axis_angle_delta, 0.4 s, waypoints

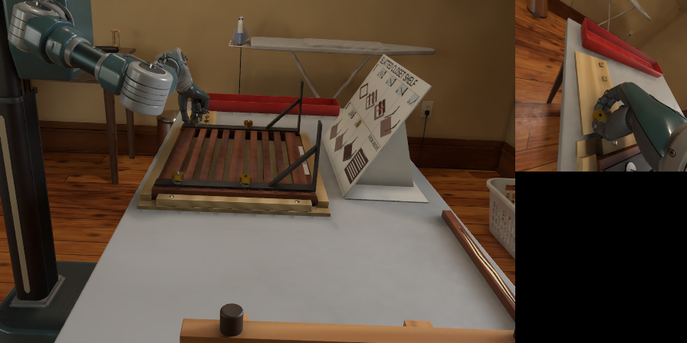R 396 102 24, 0 0 -100, 50 86 0, 17, tips 15 31 124, 24 64 125, 6 64 125, -10 40 63, -21 39 57. Base. Camera 581 -1365 464, 2 93 -38, 100 0 5

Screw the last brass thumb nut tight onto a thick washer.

position: 0.2 -0.4 2.2; rotation: -0.01 0.04 1.00 3.0; gripper: 0.2; thumb: 0.1 1.6 -0.5; index: -0.1 -0.9 -0.3; middle: -0.1 -0.8 -0.3; ring: 0.0 0.0 -0.5; little: 0.0 0.0 -0.4
